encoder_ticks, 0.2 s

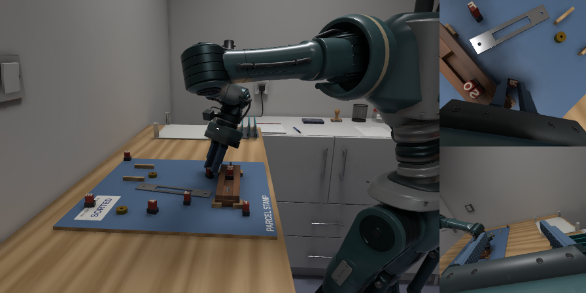R joints 26 18 -20 139 -126 62 1, 400 -2 318, 49 87 -7, 87 -49 -4, 110. L joints 76 80 -99 127 -120 92 145, 317 409 42, -2 40 -92, 100 6 0, 24. Torso joints 456. Base. Camera -451 830 363, 83 -48 -29, -50 -87 1
2339,2251,1820,3628,612,2758,2059,110,2918,2957,919,3488,686,3100,3693,24,456,0,0,2048

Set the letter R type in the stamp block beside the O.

2341,2251,1820,3628,611,2759,2060,110,2972,2954,853,3486,686,3084,3700,24,456,0,0,2048
